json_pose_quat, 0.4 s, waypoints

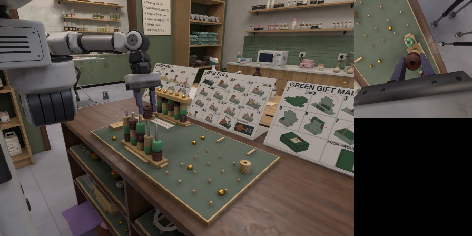R 517 -10 206, -6 -26 -96, -97 25 -1, 34. Base. Camera 137 -560 431, 64 68 -36, 73 -69 1
{"arm": {"position": [0.517, -0.010, 0.206], "rotation": [0.102, 0.608, -0.783, 0.085], "gripper": 0.034}, "base": [0.000, 0.000, 0.000]}

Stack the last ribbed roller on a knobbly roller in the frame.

{"arm": {"position": [0.518, -0.010, 0.164], "gripper": 0.024}}
